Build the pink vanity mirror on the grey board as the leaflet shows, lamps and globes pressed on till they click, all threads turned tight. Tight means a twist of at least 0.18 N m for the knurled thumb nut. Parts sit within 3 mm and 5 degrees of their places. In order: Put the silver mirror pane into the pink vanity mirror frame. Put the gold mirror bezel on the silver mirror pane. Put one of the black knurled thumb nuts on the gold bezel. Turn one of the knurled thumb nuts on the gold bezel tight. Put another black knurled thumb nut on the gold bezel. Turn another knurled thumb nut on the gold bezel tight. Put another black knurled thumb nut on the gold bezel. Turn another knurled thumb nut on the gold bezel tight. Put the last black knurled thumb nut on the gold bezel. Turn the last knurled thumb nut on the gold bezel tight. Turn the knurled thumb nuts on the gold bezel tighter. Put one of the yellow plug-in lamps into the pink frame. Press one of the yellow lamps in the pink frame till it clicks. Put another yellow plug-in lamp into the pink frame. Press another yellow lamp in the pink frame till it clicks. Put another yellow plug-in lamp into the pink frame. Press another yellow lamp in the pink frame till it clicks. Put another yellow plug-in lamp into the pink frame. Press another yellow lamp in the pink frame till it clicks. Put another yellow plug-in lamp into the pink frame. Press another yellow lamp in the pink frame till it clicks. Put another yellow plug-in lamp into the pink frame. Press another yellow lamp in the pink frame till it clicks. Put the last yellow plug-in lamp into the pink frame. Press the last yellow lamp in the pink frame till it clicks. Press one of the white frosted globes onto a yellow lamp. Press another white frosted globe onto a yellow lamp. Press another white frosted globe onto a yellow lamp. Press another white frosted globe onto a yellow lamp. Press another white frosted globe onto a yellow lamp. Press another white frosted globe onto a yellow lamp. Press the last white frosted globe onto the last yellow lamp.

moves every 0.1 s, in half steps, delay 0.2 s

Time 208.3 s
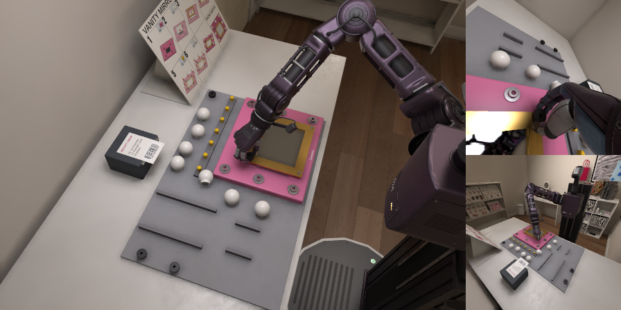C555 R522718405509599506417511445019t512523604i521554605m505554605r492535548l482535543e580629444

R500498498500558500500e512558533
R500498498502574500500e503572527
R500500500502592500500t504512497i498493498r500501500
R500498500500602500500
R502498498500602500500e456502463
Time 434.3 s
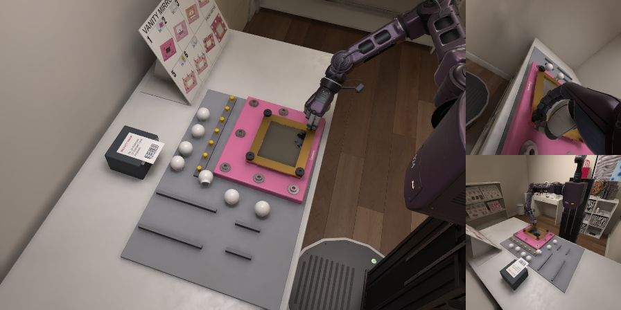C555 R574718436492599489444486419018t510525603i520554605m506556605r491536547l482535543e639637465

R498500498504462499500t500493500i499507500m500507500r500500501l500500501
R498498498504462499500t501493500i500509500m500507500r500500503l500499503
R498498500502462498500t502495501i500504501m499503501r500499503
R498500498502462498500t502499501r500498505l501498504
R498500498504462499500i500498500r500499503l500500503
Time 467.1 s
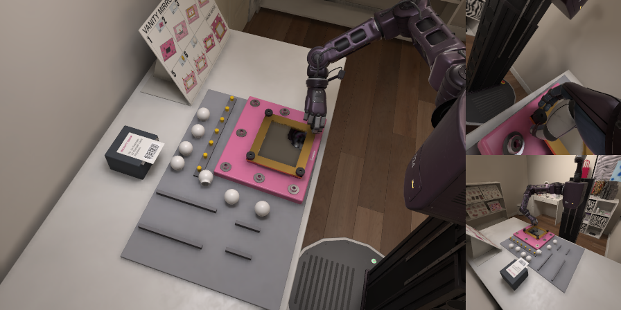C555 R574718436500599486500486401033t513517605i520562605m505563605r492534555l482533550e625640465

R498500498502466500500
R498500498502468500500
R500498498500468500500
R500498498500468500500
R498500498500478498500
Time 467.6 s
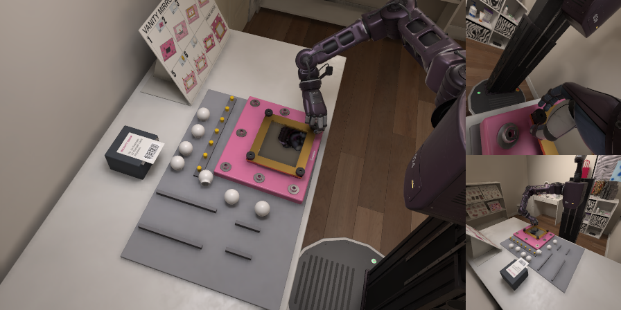C555 R574718436504599487530486406033t513517605i520562605m505563605r492534555l482533550e617641465

R498500498500490498500
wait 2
Rt500503500i500497500m500497500
Rt500507499
Rt500502500m500498500
Rt501510498i499494499m500495499
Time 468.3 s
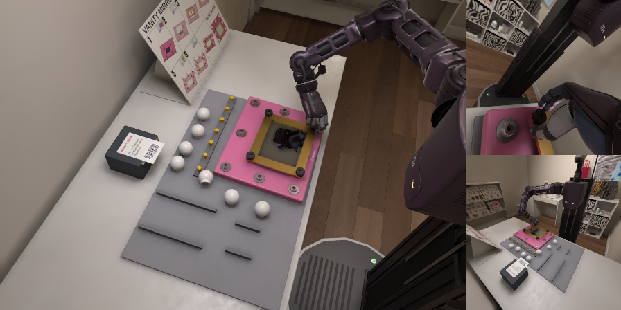C555 R574718436506599487543486411033t513517605i520562605m505562605r492534555l482533550e613641464

Rt500502500i500496500m500497500
Rt500503500i500495500m500496500
Rt500498500i500501500m500501500
Rt501510498i499496499m500496499l500500499
Rt502524491i498490496m500490496r500500498l500500498
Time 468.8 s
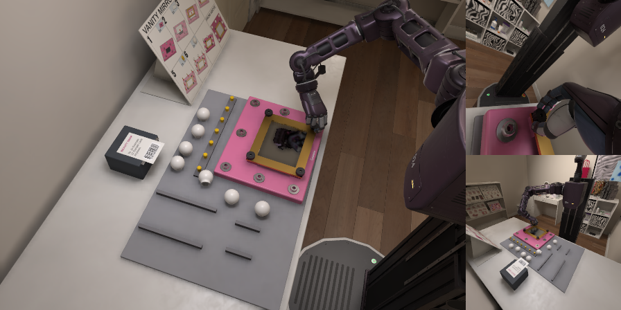C555 R574718436506599487542486411023t513522604i520556605m505557605r492534555l482533550e613641464

Rt504534484i498483494m499484493
Rt504532485r500500498l500500498
R500498498500510500500t504532485i498482494m499484493r500500498l500500498
R501498496500524500500r500500498
R501498496500534500500r500500498l501500498
R500498498500536500500r500500498e529488505
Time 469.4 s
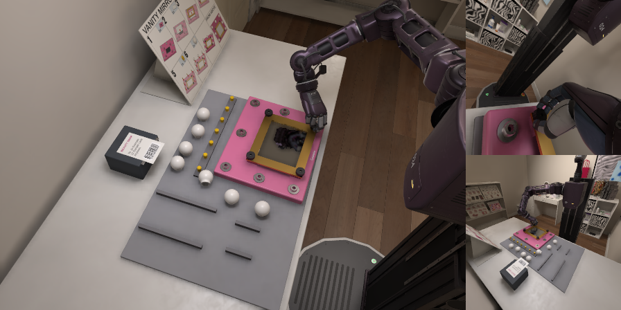C555 R574718436506599487538486409017t512525604i521554605m504555604r492534552l482533547e613641464

R500498498500536500500
R500498498500534500500t509532484i496485494r500500498l500500498
R500498498500534502500
R498498498500534502500
R496498497500526500500t514532484m501483492r499501498l500501499
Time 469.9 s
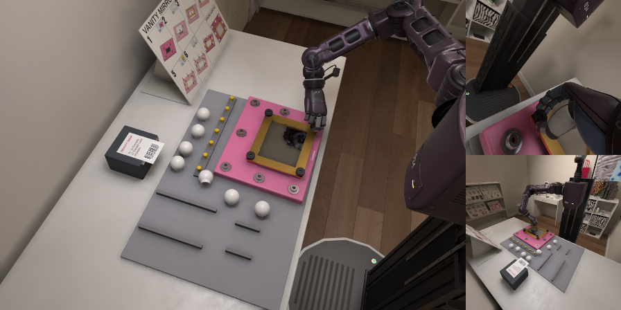C555 R574718436502599486508486401016t507526603i521553605m503556605r492534550l483533545e621640465

R496498497
hold
Rt515532484i497483493r500501499l500501499
hold
R500498498500514500500t516532484r500501499
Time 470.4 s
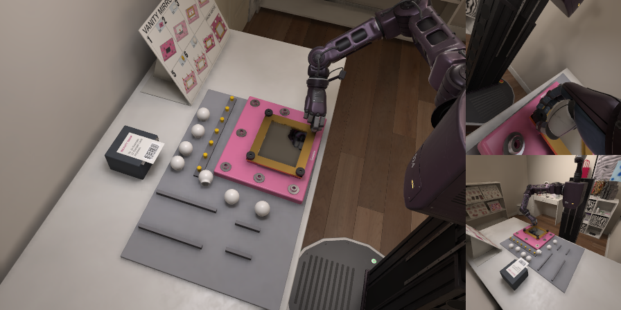C555 R574718436499599486494486401016t506526603i520554605m505555605r491535548l482534543e626639465

R500498498500528500500
R502498498500524500500
Rt517532483i496482493
hold
hold
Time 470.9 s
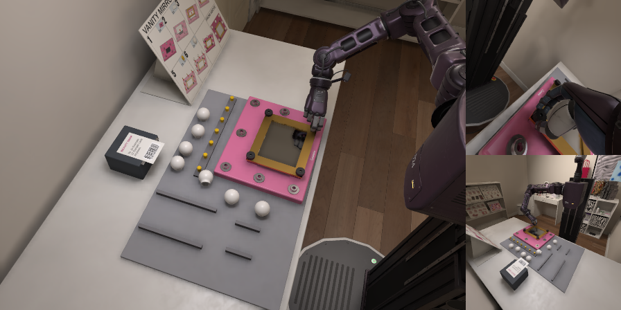C555 R574718436497599486481486403017t509525603i521554605m505556605r491536547l482535542e630639466

R501498496500518500500
R501498496500530500500
R501498496500524500500
Rt515533483m499483492
hold
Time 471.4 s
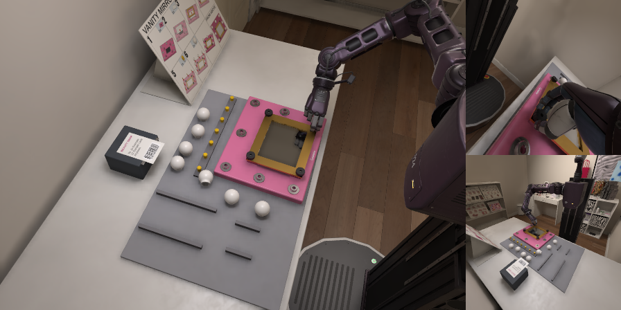C555 R574718436496599487469486406017t509526603i520553605m505556605r491536547l482535542e633639465

Rt517533483
R498498498500504500500t517535480i497482492m500482491
R498498498500510500500t517536479i497481491m500481490
R498500498500516500500
Ri494481491m498480490
R503498496500506500500i493481491
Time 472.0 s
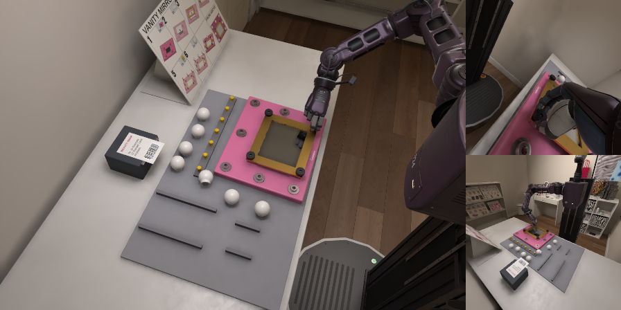C555 R574718436495599487466486407016t510525603i522552605m507556605r491536547l482535542e634638465

hold
Ri499481492
hold
R502500498500510500500
R502500498500516500500
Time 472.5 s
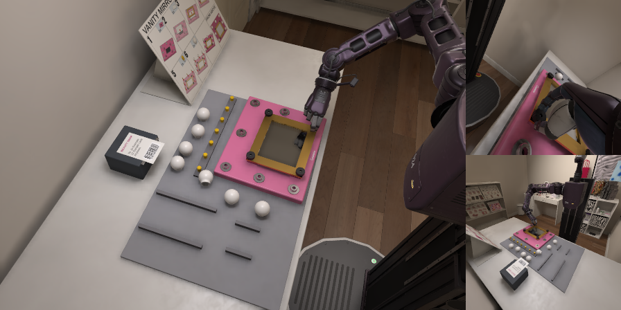C555 R574718436495599488461486409018t509524604i517554605m509556604r491536547l482535542e636638465

R502498498
R502498498498506500500t517537478m495479489
hold
hold
R502500498500510500500
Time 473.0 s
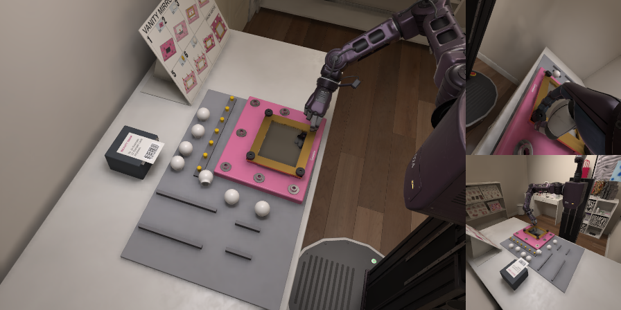C555 R574718436494599488456486411018t509525604i518554605m509556604r491536547l482535542e637638465

R502500498500516500500
R502498498500514500500
hold
hold
R500500498500510500500
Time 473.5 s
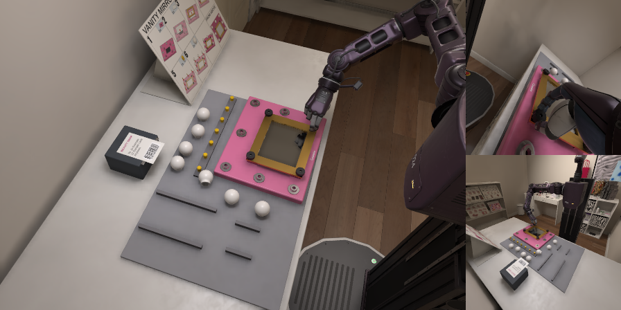C555 R574718436493599488450486415018t508525603i518554605m509556604r491536547l482535542e639638465

R500500498500516500500
R502500498500514500500
hold
R500500500
hold
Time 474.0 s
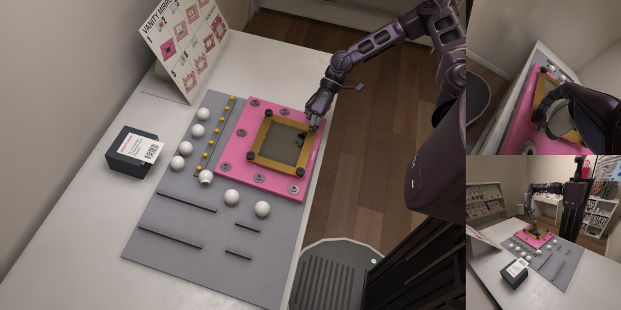C555 R574718436492599489444486418017t507525603i518554605m509556604r491536547l482535542e640638465

R500500500498504500500t519538478i499480492m495478488
R500500500500512500500t519539477
R500500500500516500500
R503500496500512500500i496478490m498482490
hold
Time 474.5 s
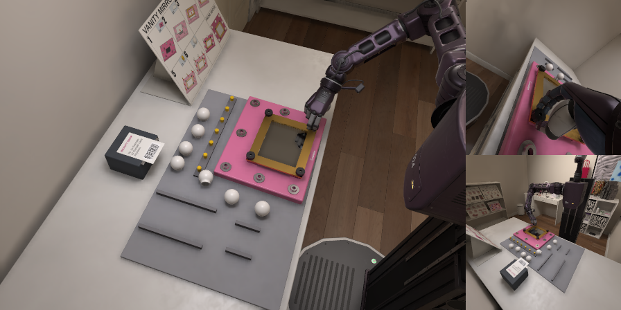C555 R574718436491599489440486421015t508526603i521555605m505554604r491536547l482535542e641638464

Ri495477489m501485493
Ri494475488m504494498
R501498496500500500500
Rt516535478m501491496
hold
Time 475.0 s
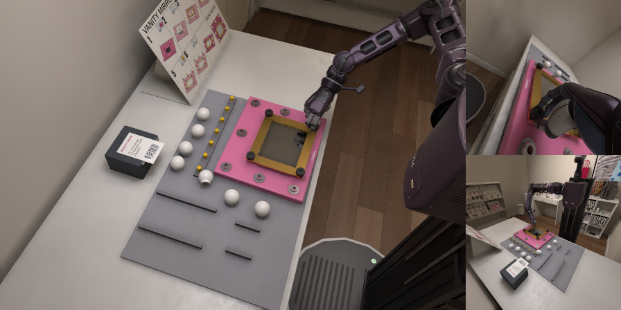C555 R573718437491599490438486423012t511528603i520557605m504549602r491536547l482535542e642637464

hold
Rt513531483i495476490m500492496
Rt506514495i497490497m500497499
Rt500499500i501500500m500502501
Rt497495500i507503500m500508502
Rt498494500i504504500m500509502
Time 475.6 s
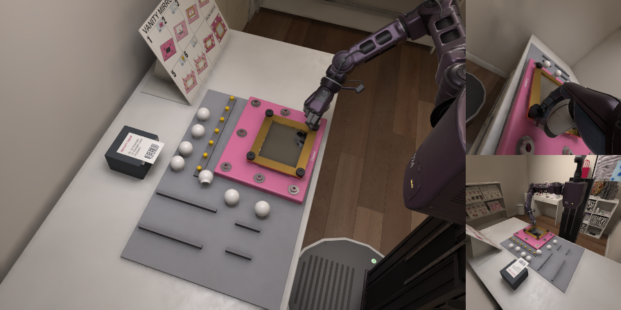C555 R573718437491599490438486423008t514530603i514557605m504544600r491536547l482535542e642637464

Rt500486501i502509500m500515502r500500502l500498502
Rt501487501i501509499m501517502r500499503l500498504
Rt501491501i500503500m501514502r500498506l500499503
Ri499498500m501505501l501500505
Rm500499501r500500503
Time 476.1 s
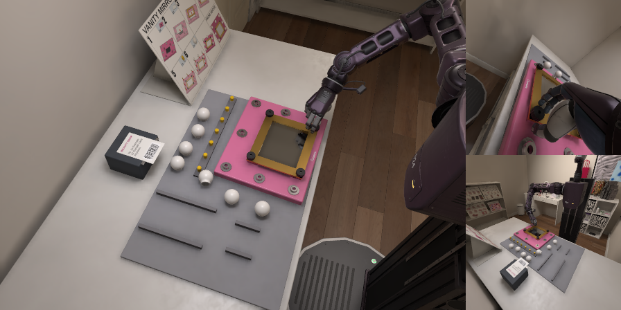C555 R574718436491599489438486423034t512517604i521567605m504561604r492535548l482533544e642637464

Rr500500503
Rr500500502
Rl500500501
Rr500500501
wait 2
R501482496500502500500
R499464494t500501501i500499500m500499500
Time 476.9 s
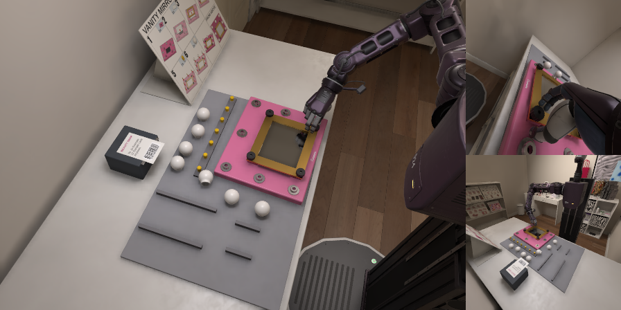C555 R574718436491599489438486423039t512514604i520565605m505564605r492534555l482533550e642637464

R473464479498510502500t500505500i500497500m500497499
R442478461498520502500t500501500i500499500m500499500
R418492448497526504500
R411498445497528506500
R433498457497522506500
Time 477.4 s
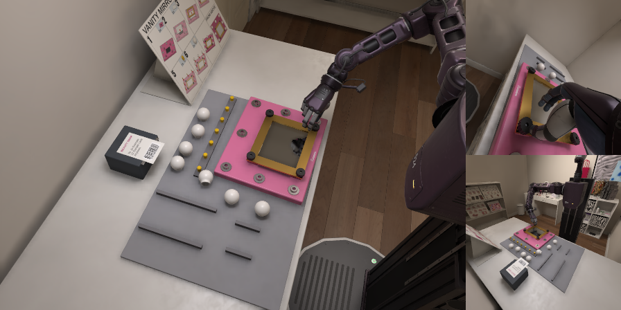C555 R569712432489599489432485428034t513516604i520563605m505562605r492534555l482533550e642637464

R462496473497514504500
R483498485500508502500
R486500487500506502500
R484500487500506502500
R483500483
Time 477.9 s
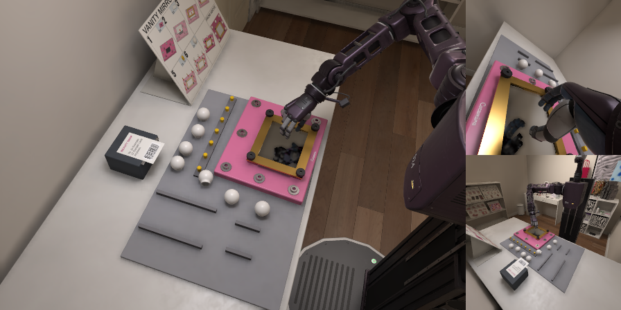C555 R554712424485598489422481441036t512515604i520564605m505563605r492534555l482533550e629638466

R483500481500504500500e498526498
R483498485500506502500e513546494
R483498485e516558491
R483498485500504502500e517564487
R482500488500506502500e522572482
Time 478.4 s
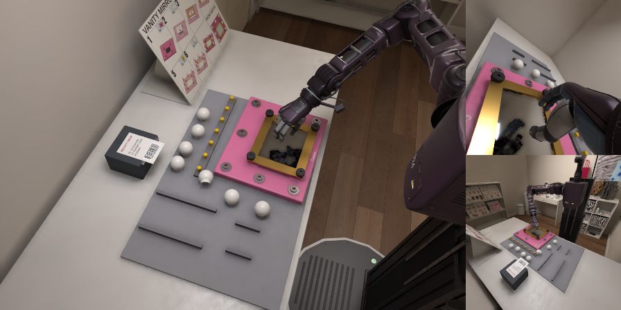C555 R549712420483598489419480444036t512515604i520564605m505563605r492534555l482533550e627643465

R478498486500508502500e522590471
R474498487500510502500e518602461
R474500487500512502500e508596455
R472500485500512502500e499584453
R471498482499510504500e490572453
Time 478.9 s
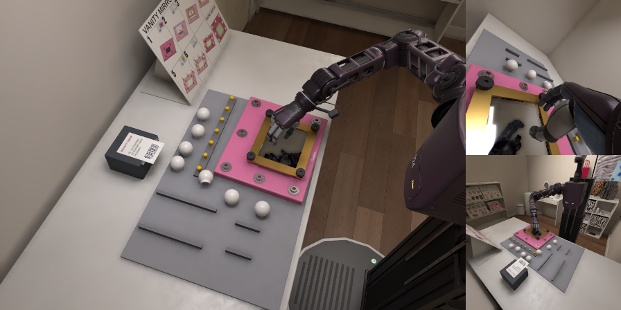C555 R544711417482598490417479449036t512515604i520564605m505563605r492534555l482533550e631664459

R471498482499510504500e485568450
R456500472499514504500e469586425
R433500455499522504500e442608383
R428500452497526504500e434594376
R442498461500520502500e447560403
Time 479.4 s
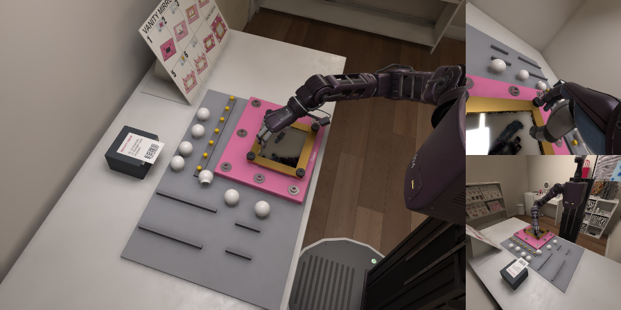C555 R537712413479597490413477457036t512515604i520564605m505563605r492534555l482533550e627686444

R466498477500512502500e466530441
hold
R497498495
hold
Rt500501500i500499500m500499500
